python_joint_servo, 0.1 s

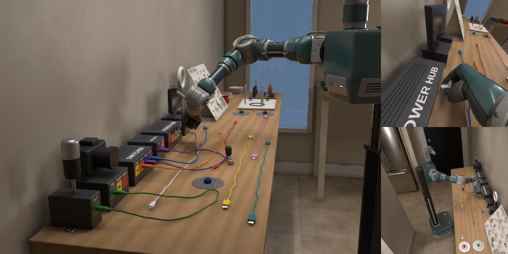R joints 92 53 -122 92 -128 88 -5, 558 -411 52, 44 -21 -87, -43 -90 0, 0, tips 3 46 119, 15 62 127, 7 45 63, -10 43 56, -22 42 51. Torso joints 738. Base. Camera 708 1235 454, -11 -97 -23, -99 12 -2
arm.servo_j([1.609, 0.919, -2.131, 1.604, -2.226, 1.542, -0.087])
arm.gripper.move(0.000)
arm.move_thumb(0.003, 0.046, 0.119)
arm.move_index(0.015, 0.062, 0.127)
arm.move_middle(0.007, 0.045, 0.063)
arm.move_ring(-0.010, 0.043, 0.056)
arm.move_little(-0.022, 0.042, 0.051)
torso.move(0.738)
base.move(0.000, 0.000, 0.000)

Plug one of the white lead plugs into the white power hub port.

arm.servo_j([1.609, 0.918, -2.130, 1.596, -2.243, 1.521, -0.094])
arm.move_thumb(0.015, 0.066, 0.109)
arm.move_index(0.022, 0.029, 0.110)
arm.move_ring(-0.010, 0.043, 0.055)
arm.move_little(-0.021, 0.041, 0.051)
base.move(0.000, 0.000, 0.001)
